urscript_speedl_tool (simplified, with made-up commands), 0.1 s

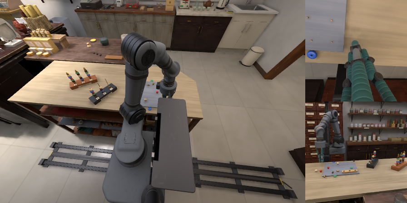R 96 616 440, 2 100 1, 71 -2 70, 19. Camera 661, 0 81 59, 100 0 0

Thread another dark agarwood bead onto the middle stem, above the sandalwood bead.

speedl(in_tool([0.171, -0.110, -0.070, 0.00, 0.04, 0.01]), a=5)
rq_move(236)
